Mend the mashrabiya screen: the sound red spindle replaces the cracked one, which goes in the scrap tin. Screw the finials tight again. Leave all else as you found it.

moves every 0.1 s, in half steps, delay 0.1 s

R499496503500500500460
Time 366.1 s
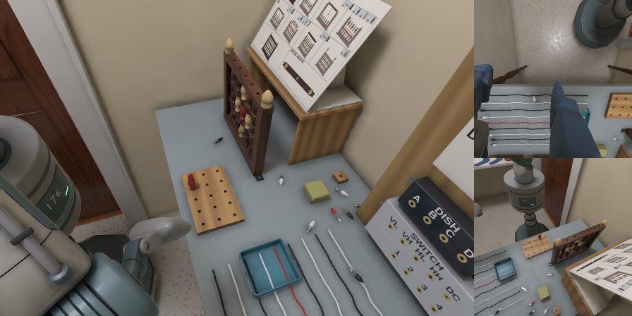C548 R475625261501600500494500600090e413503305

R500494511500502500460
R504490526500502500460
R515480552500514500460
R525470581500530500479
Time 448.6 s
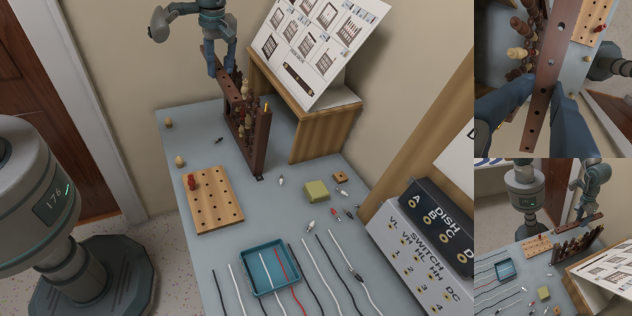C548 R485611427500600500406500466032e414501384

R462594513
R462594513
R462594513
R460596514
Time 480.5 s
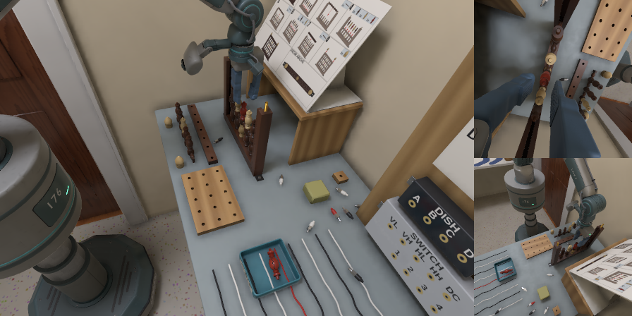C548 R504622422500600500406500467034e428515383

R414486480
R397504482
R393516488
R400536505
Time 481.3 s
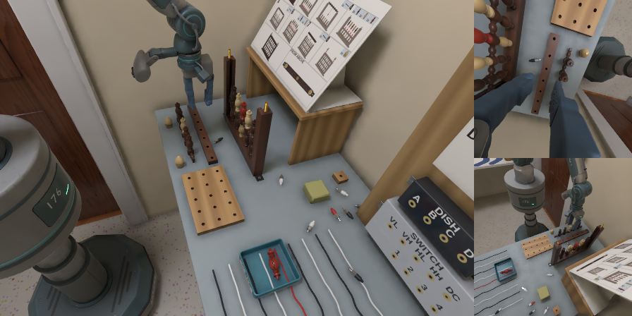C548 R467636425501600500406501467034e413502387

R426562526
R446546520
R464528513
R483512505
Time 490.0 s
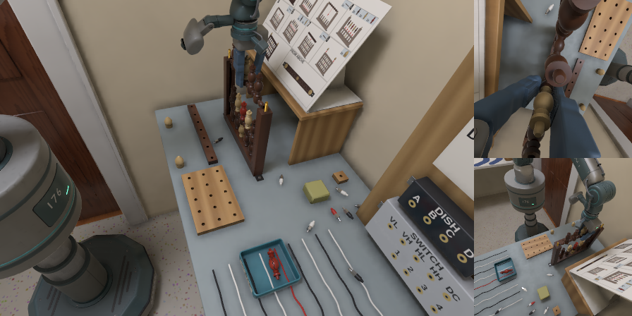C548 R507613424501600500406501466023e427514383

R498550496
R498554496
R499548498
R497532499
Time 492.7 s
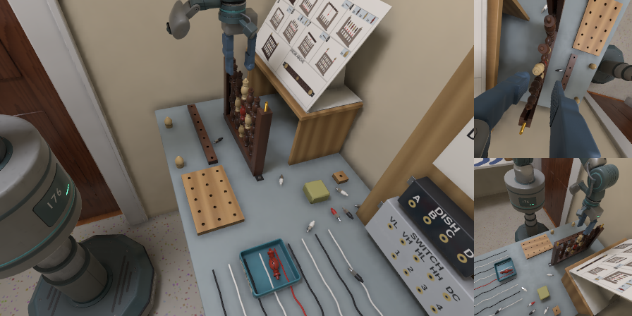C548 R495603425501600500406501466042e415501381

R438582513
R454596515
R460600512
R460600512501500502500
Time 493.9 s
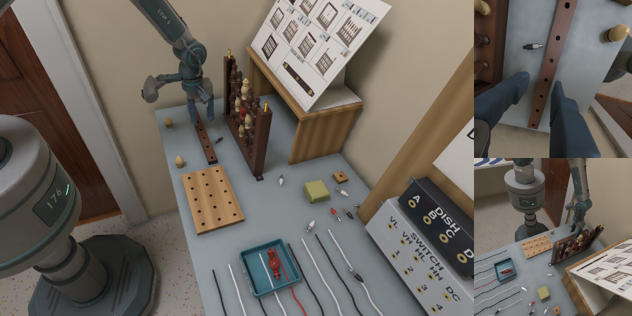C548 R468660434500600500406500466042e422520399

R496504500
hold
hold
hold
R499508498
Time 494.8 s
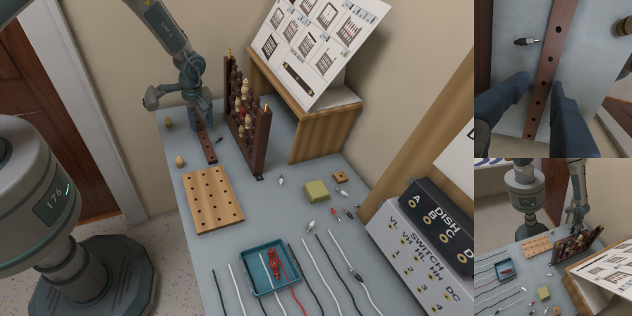C548 R468669435500600500406500467042e425526401

R504524498500500500500
R502508499
hold
hold
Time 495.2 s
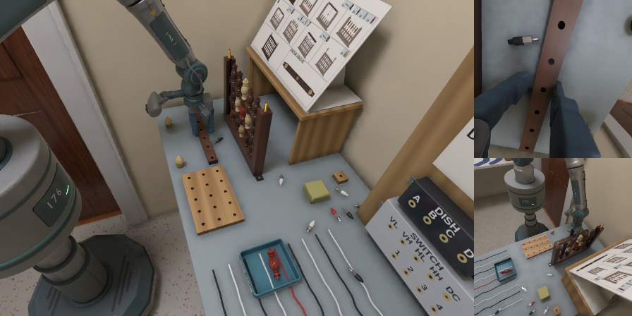C548 R469673435500600500406500467042e426529402

R499498498500500500460
R499498498500500500460
R499498498500500500460
hold
R497496499500500500468
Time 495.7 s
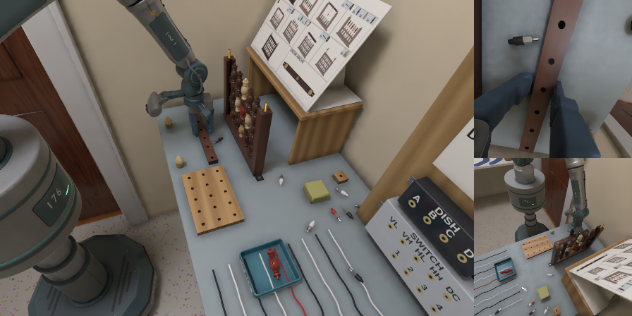C548 R469673435500600500406500467032e426530402

hold
hold
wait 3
R498482496
R498462496
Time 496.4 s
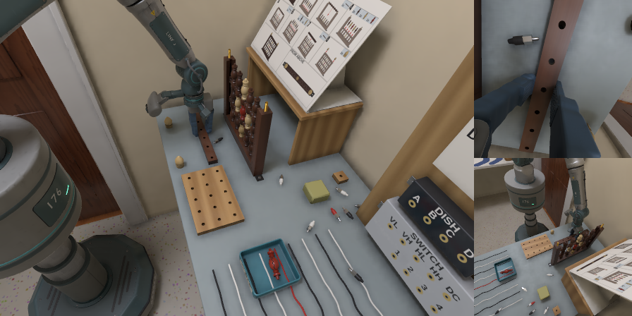C548 R469673435500600500406500467032e426529402

R501432497
R505410496
R514396492
R522394486
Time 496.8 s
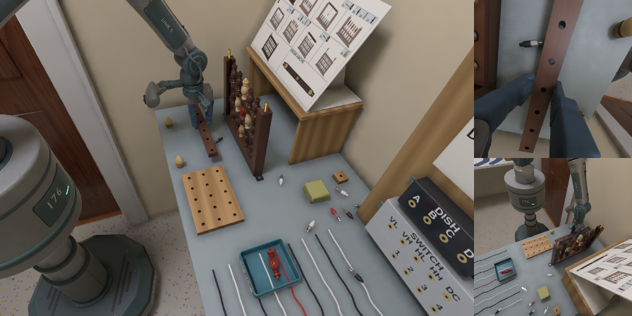C548 R470658435500600500406500467032e421518397

R530394483500500500500
R532396483
R534398482
R534398482
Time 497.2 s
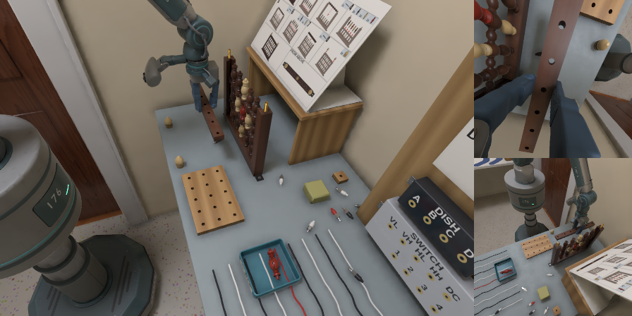C548 R476637431500600500406500466032e417507390

R533396480
R534396482
R534396482
R535400479
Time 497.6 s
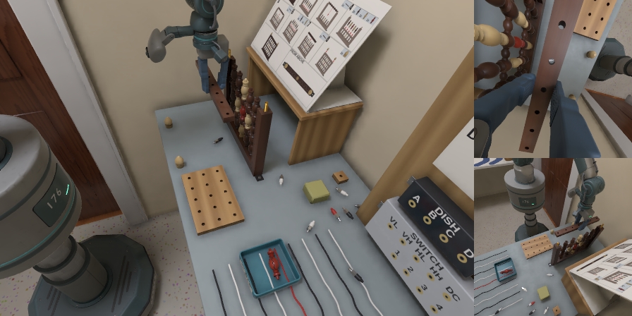C548 R482618428500600500406500466032e415502385

R540410471
R546426464
R541454463
R530478473499500498500
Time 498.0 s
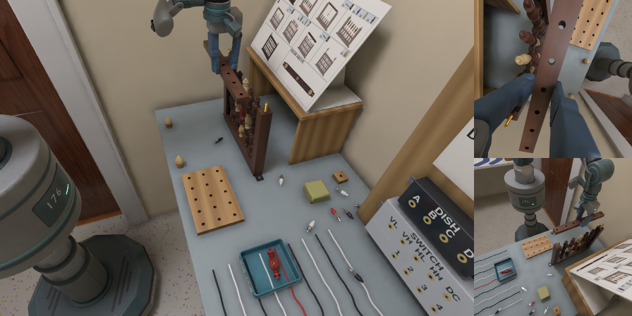C548 R492598422500600500406500466032e415499379

R513494484
R503496492
R498496496
hold
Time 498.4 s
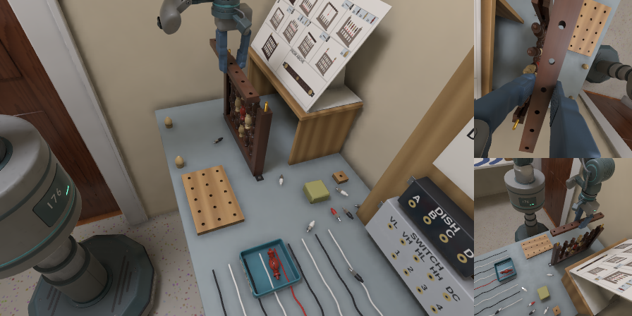C548 R495597419500600500406500466032e415500378

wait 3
R507496501
R519496505
R535498511500498500500
R546500516
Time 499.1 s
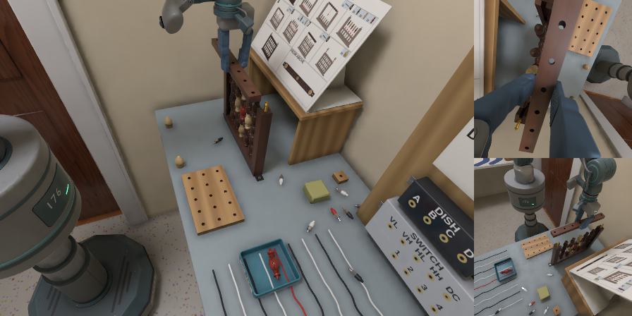C548 R498597420500600499406500466032e419503379

R538506514
R525514507502500499500
R509516501
R502514499
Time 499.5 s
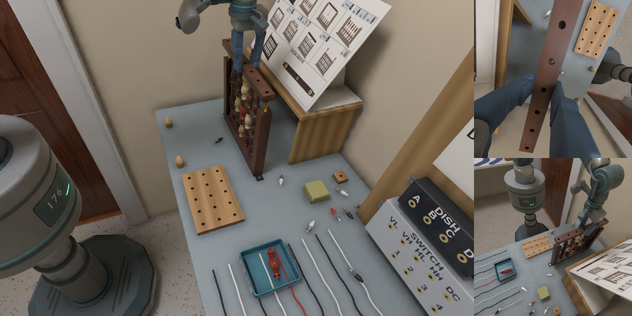C548 R506600423500600500406500465032e424509381

R497510499
R497508499
R497504499
hold
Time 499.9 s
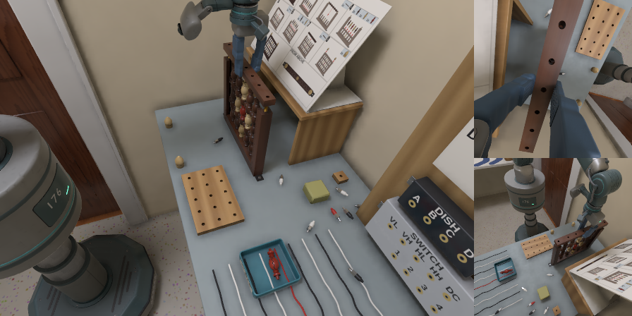C548 R506603423500600500406500465032e424510382

R497496497
hold
hold
hold
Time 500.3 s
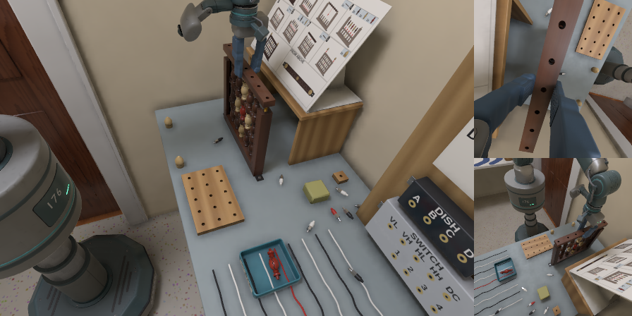C548 R506603423500600500406500465032e424510382

R499506498
R499516498
R497520497
R497516497
R497514497
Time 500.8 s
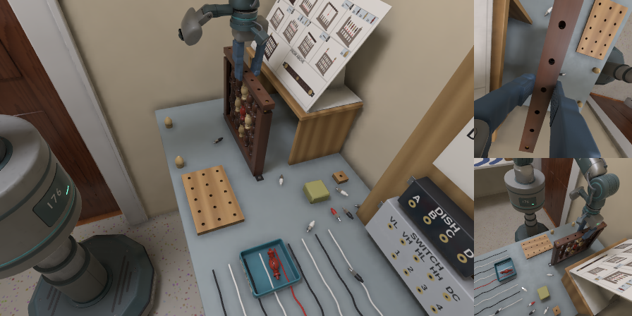C548 R506606423500600500406500465032e425511382

R497510499
R497504499
hold
hold
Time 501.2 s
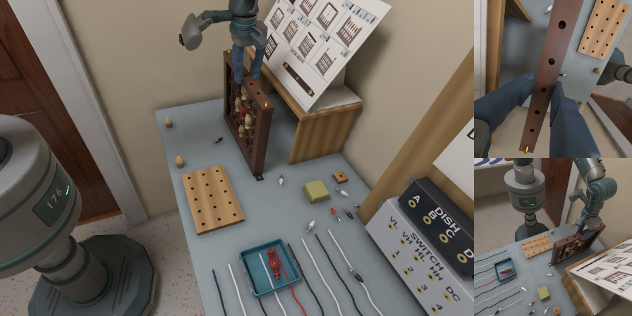C548 R506608423500600500406500465032e426512382

hold
hold
R497498497500500500511
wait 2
R498494496
R496480495
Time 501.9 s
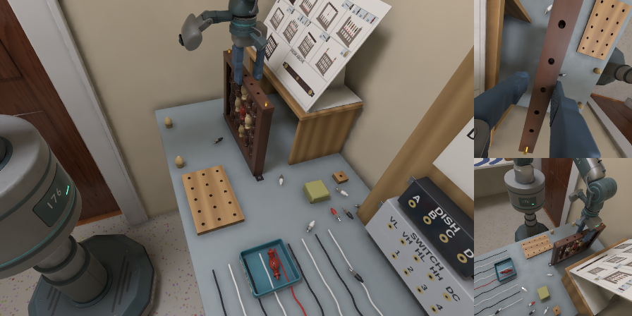C548 R506609423500600500406500465043e426512383

R492466497
R485450500
R474448506
R447462518
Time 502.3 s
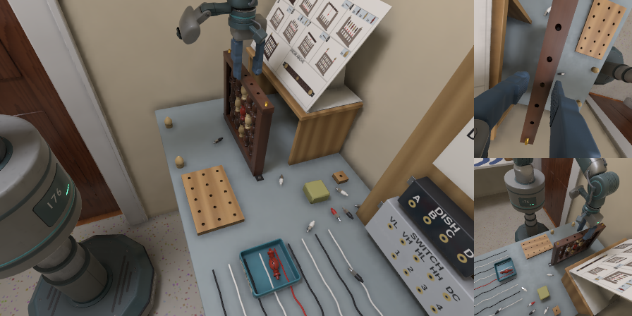C548 R504601423500600500406500465043e422507382

R421490528500500500497
R405518533
R406538530
R414560523
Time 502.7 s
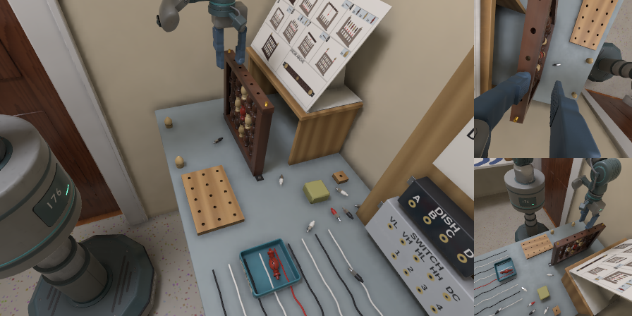C548 R488602430501600500406501466040e412499383

R423572519
R426580515
R427578517
R426580515
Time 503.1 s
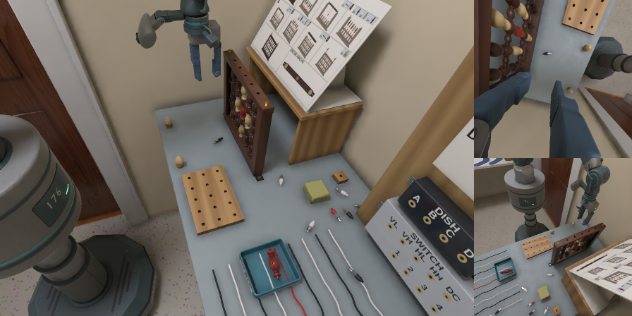C548 R472618434500600500406500466040e408499388

R426580515
R428580515
R427578517
R427580517
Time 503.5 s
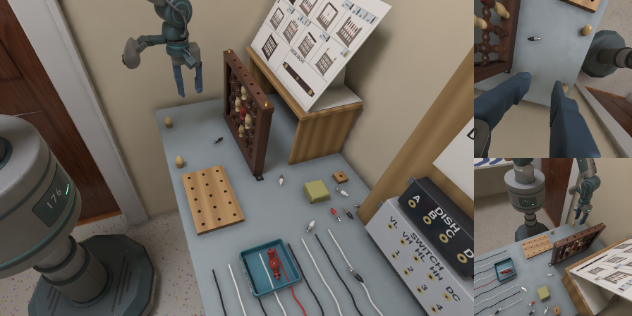C548 R457635438500600500406500466040e407503395

R428580515
R430578514
R434572514
R448554511
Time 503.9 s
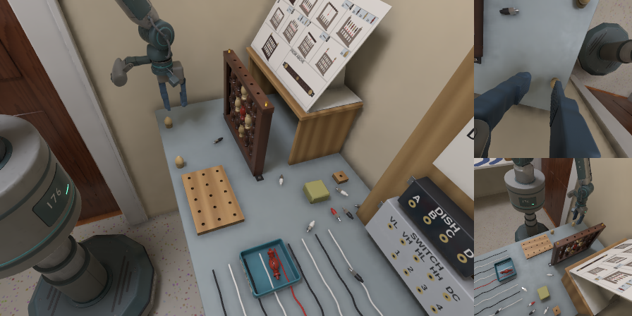C548 R443652442500600500406500466040e407509404

R466534506
R483514501
hold
R499496498500502500500
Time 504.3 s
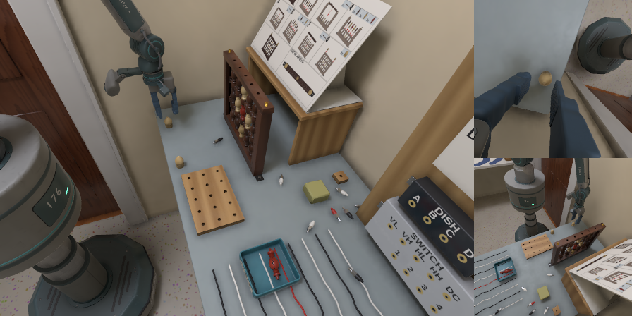C548 R437659443500600500406500466040e406512407

hold
hold
hold
R497512499
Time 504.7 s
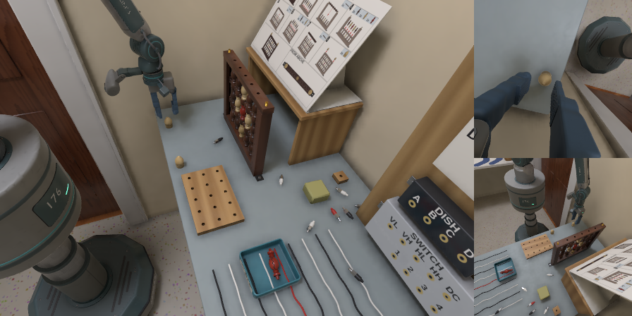C548 R437659443500600500406500466040e406512407

R497528499
R499546498
R500552500
R502544499
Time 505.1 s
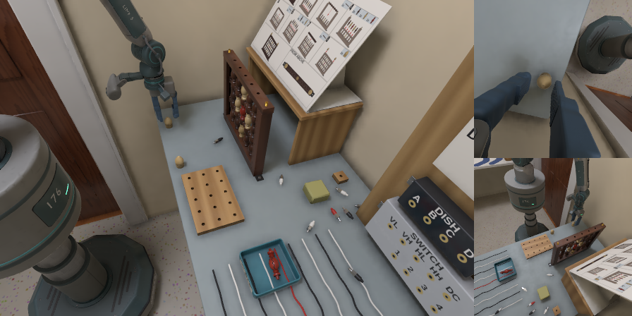C548 R437667443500600499406500466040e409518411

R504526500502500499500
R504510498
hold
hold
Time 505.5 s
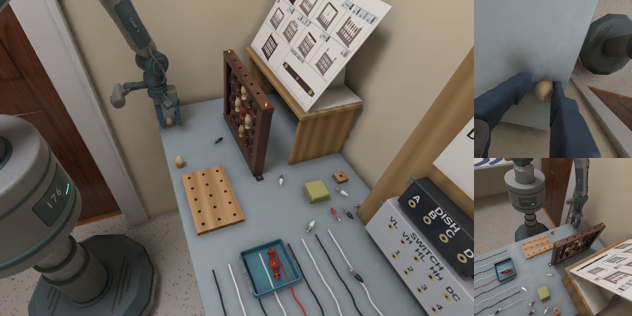C548 R438672444500600500406500466040e411522412

R497498499500500500461
hold
hold
hold
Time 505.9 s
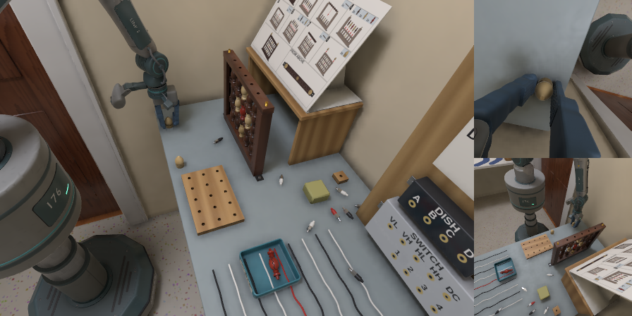C548 R438672444500600500406500466026e411522412

hold
hold
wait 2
R499480498
R499458498500498500500
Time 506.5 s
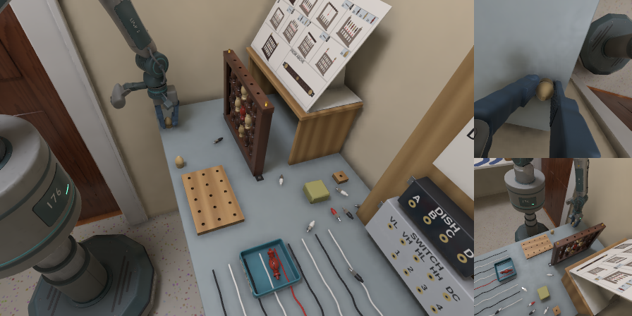C548 R438671444500600500406500466026e411521412

R506426498500492500500
R513404501500482500500
R530394505500464500500
R547398509500446500500
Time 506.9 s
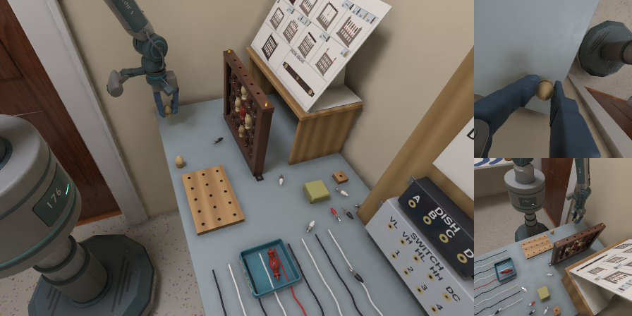C548 R441653444500600500412500453026e406509405

R558402510500436500500
R563404511500434500500
R565404510500434500500
R566404512499434498500
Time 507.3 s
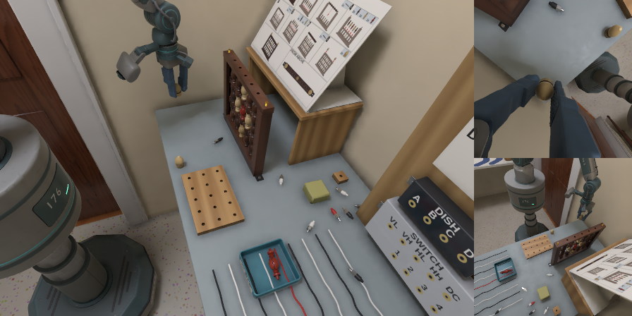C548 R454633447499600501443500418026e405503397

R563404511499434498500
R563404511499434498500
R565404510500434500500
R566406512500434500500
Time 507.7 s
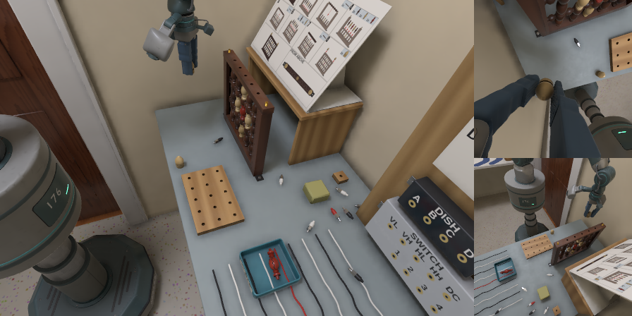C548 R468613449500600500488500401026e407501394

R570410512502436499500
R574420512502436499500
R586442514500444500500
R592466514499458498500
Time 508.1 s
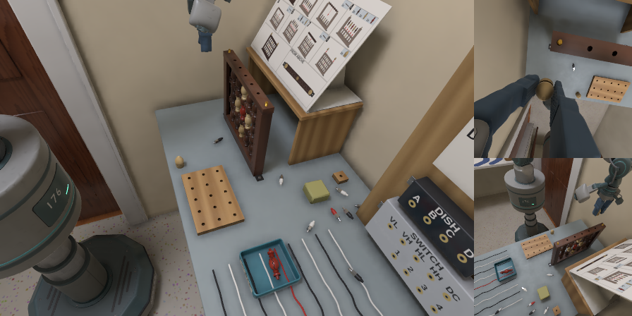C548 R484597452499600500533500406026e413507394

R576488512502476499500
R551496507
R523498503
R506498500
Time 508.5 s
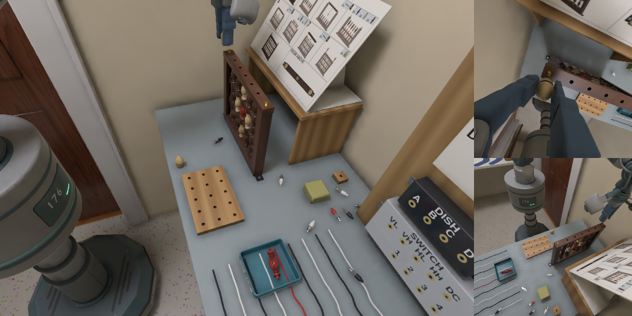C548 R496595454499600500543501410026e421517397

R499498498499500498500
hold
hold
R497498497
